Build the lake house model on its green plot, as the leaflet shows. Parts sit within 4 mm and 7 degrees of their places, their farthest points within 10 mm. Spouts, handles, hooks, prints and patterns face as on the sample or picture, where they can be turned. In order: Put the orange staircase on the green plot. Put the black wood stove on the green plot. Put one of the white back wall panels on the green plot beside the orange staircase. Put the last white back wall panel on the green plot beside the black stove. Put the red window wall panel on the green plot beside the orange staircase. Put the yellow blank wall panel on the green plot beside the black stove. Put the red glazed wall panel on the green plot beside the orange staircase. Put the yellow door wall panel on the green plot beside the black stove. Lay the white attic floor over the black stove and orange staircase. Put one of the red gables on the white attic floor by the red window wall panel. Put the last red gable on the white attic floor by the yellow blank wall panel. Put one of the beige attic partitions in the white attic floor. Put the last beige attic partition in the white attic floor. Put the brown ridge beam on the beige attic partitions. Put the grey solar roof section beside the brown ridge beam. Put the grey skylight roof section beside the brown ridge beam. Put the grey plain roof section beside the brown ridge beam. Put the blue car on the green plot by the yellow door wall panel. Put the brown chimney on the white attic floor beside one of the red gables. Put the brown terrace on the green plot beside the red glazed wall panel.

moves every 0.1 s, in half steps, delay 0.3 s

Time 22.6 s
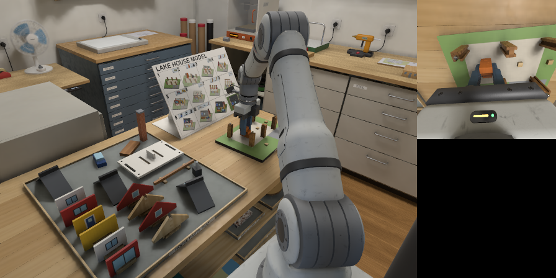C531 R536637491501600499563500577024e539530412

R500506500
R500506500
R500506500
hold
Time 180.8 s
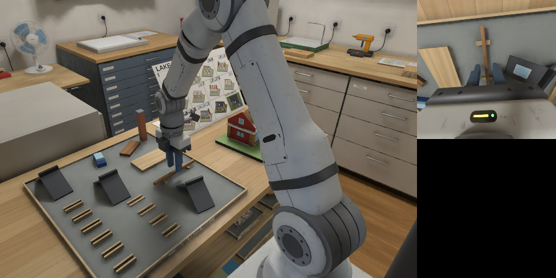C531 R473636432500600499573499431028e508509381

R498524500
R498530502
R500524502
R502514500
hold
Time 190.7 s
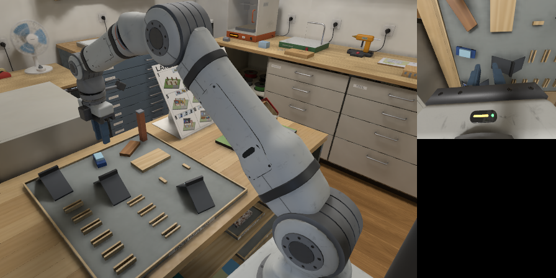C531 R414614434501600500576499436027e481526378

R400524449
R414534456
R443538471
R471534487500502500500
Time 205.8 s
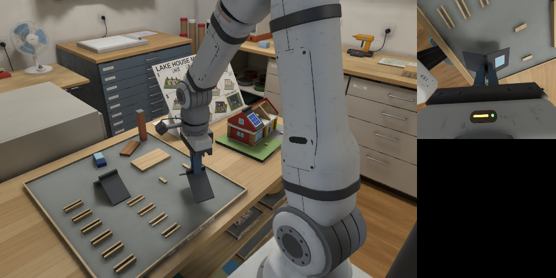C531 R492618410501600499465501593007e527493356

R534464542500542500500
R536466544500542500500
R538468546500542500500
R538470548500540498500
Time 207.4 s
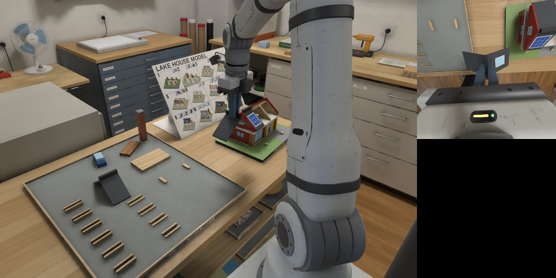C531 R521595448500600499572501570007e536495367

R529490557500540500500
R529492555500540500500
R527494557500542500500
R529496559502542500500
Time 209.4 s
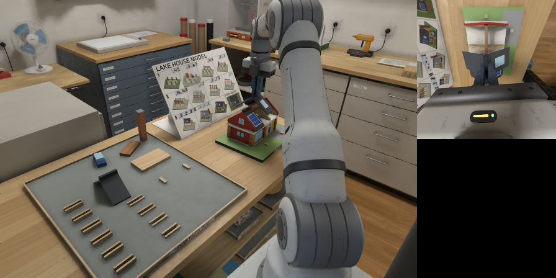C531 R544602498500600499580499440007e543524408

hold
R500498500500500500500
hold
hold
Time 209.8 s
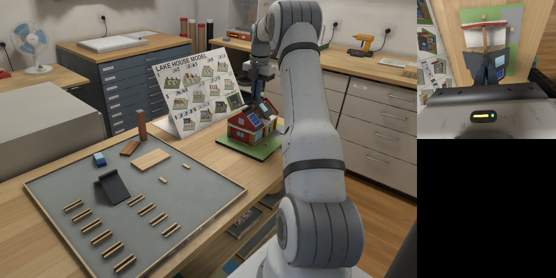C531 R544604498500600500577500437007e543524408

hold
R500502498
R500506498
R500508500
R500508500
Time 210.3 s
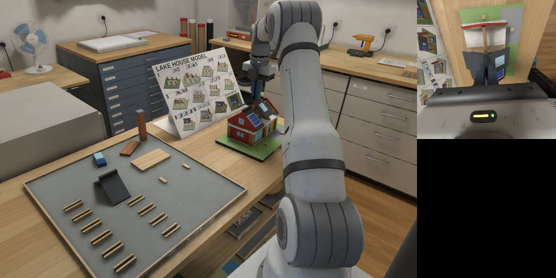C531 R544604498500600499577500437007e543525408

R500510500
R502512500
R502512500
R502510498
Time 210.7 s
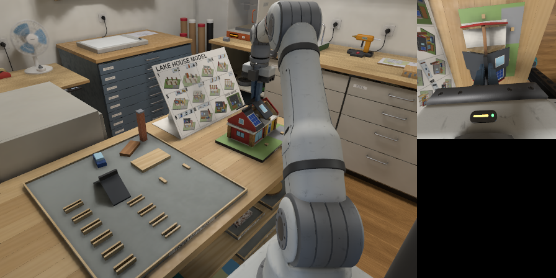C531 R544606498500600499577500437007e543525408

R500510498
R500510500
R500510500
R500508500
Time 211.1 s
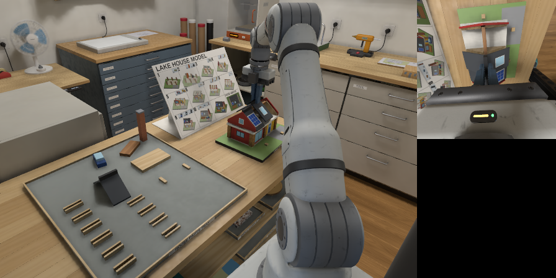C531 R545608498500600499577500437007e544525409

R498506496
R496504496
R498506496
R500506498
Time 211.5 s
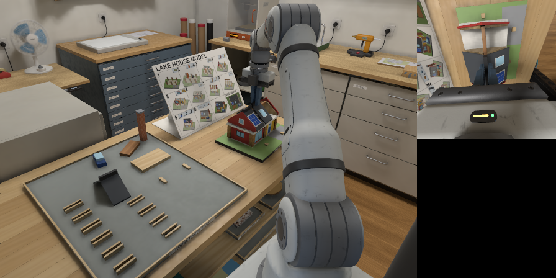C531 R545610498500600499577500437007e544526409

hold
R500504500
hold
hold
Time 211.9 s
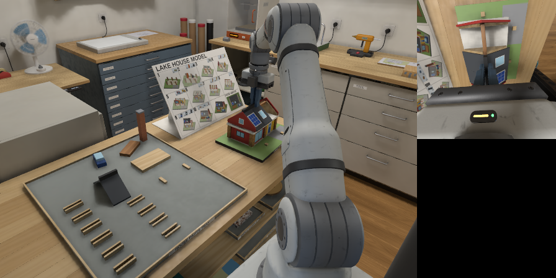C531 R544611497500600499577500437007e543526409

R500500500
R500498500500500500511
hold
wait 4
R498478498
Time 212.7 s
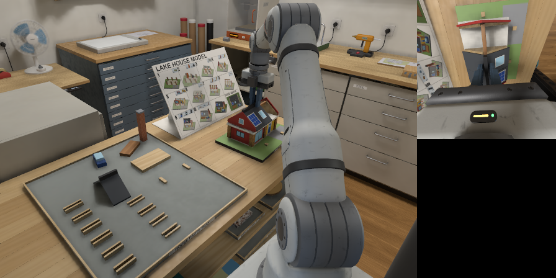C531 R544611497500600499577500437018e543526409

R492458492
R463448472500502500500
R430458449500502500503
R407476436500502500500
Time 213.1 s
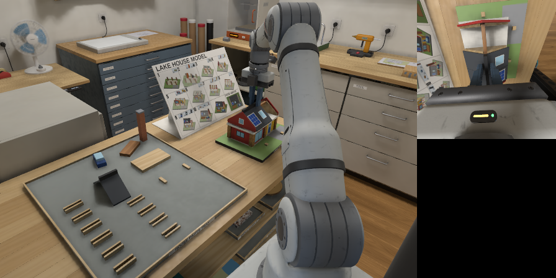C531 R543607497500600499577500437018e543524407

R403490431500504500500
R403500429
R403504429
R401504429500502500500
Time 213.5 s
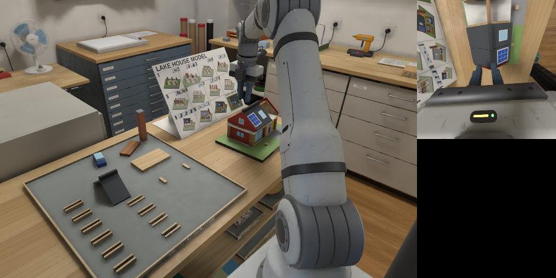C531 R527602485500600500576500435021e536514398

R403506429500504500500
R403506429500504502503
R403508429
R403510431498502502500
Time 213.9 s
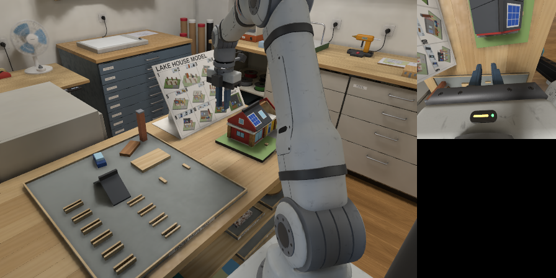C531 R507603471501600500575500434021e528508388

R403512429498504500500
R403514429
R403514429500502500500
R403514431500502502500
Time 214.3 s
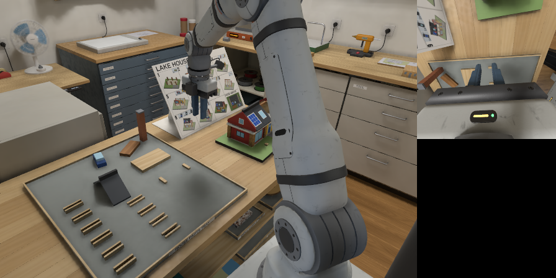C531 R488605457500600500573500432024e521505381

R403516431500504502503
R403518429
R403520429498502500500
R403522431498502500500
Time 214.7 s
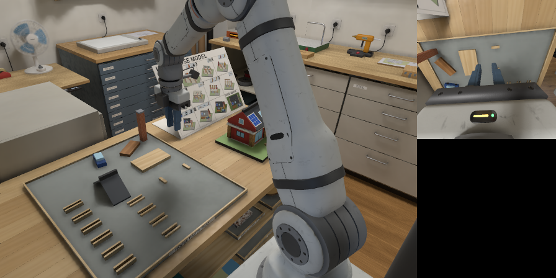C531 R468608443500600500572500430026e513504375

R405524432500504500500
R405526432500504502500
R407526432500502502503
R413536438500502502500
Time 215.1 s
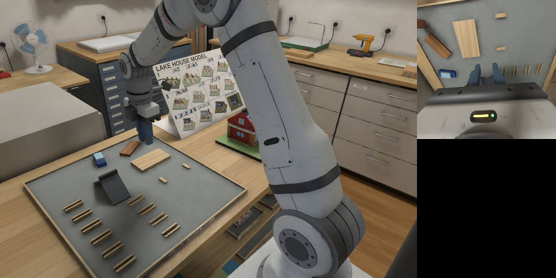C531 R451612430501600499571499429027e506506372

R424542444
R450544464498502500500
R475536483
R492522496
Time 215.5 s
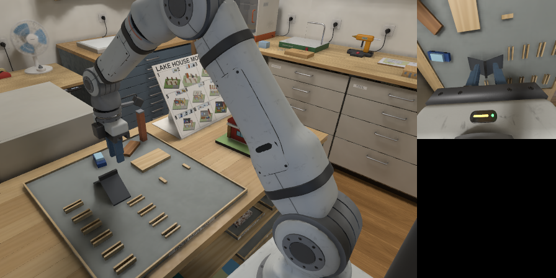C531 R431620416500600500569500428030e493511369

R500508498500500502500
hold
R502498500
hold
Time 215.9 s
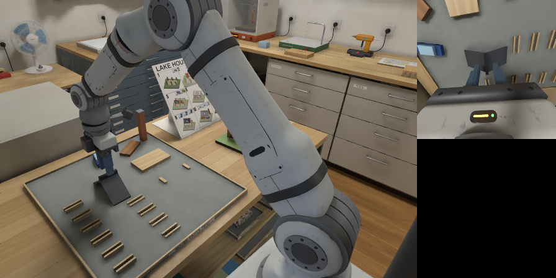C531 R427625414501600499569499427030e489514369

hold
R500510500
R498522502
R498528502
R498522500
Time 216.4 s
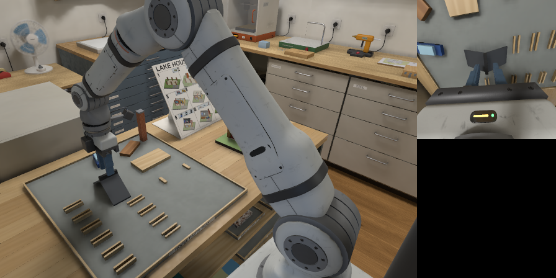C531 R427625414500600499569499427030e489513369

R502512498
hold
hold
R500498502500500500470
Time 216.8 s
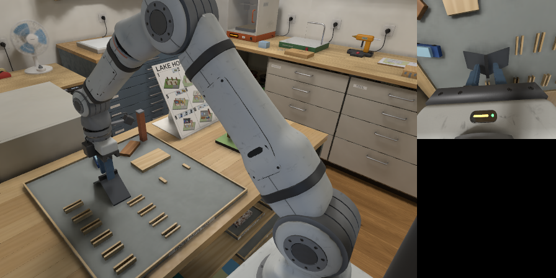C531 R427629414500600499569499427030e487515370

hold
R500500500
hold
hold
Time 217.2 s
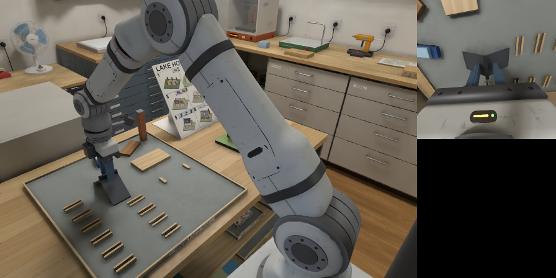C531 R427630414500600499569499427020e487516371

hold
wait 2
R500478500
R506456504
R531436519
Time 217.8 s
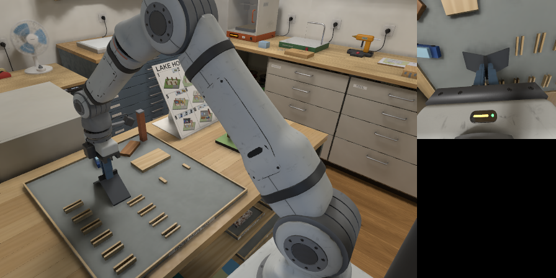C531 R427630414500600499569499427007e487516371

R562432537500498500500
R584438552
R592450556500498500500
R595462558500498498500
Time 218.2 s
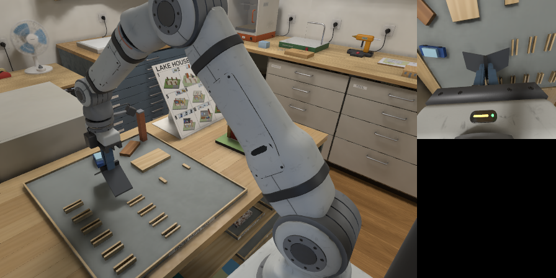C531 R433619418500600499569499428007e494510369

R595464560500496498500
R595464560
R595464562
R595466564502498500500
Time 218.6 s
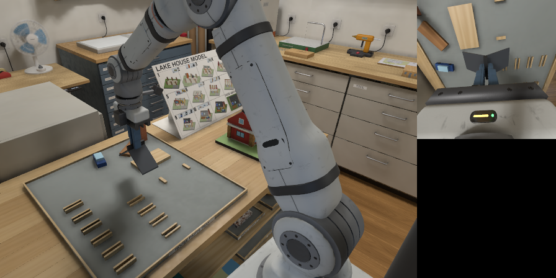C531 R449611428500600499570499429007e503506370

R595468564
R593470564500496500500
R593472566
R595476568500498498500
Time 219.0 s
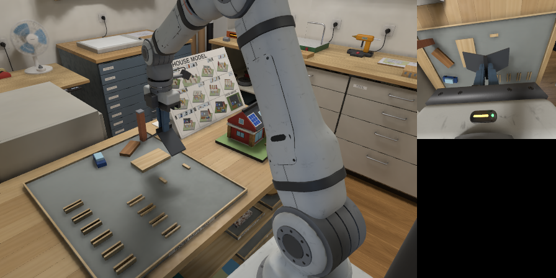C531 R471603442499600499572500430007e516502373

R595476568502498498500
R593478568
R593480570500498500500
R593482572500496500500
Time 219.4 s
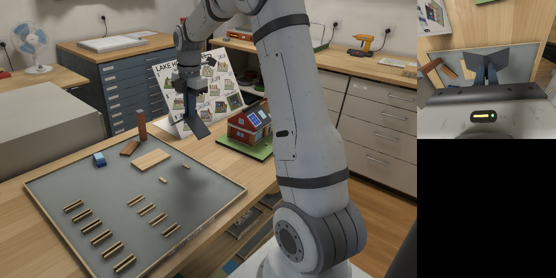C531 R490598456500600499573500432007e523502377

R593484572
R591486572500498498500
R589490574500498498500
R589492578
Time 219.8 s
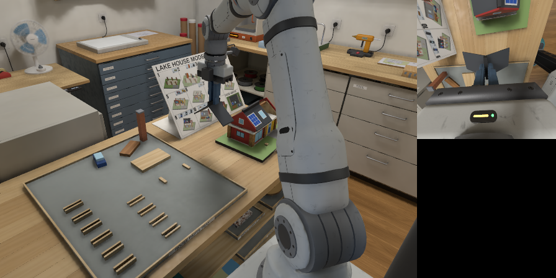C531 R509594470499600499574500433007e530505385

R589494578502498500500
R589496578502496500500
R589500578
R587508578500498498500
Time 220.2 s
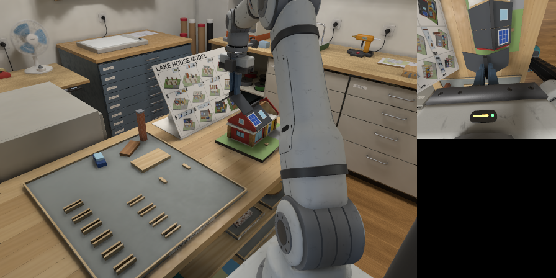C531 R525592484500600499575499434007e535511393

R583518574500498498500
R571536565
R558550553502498500500
R535552532
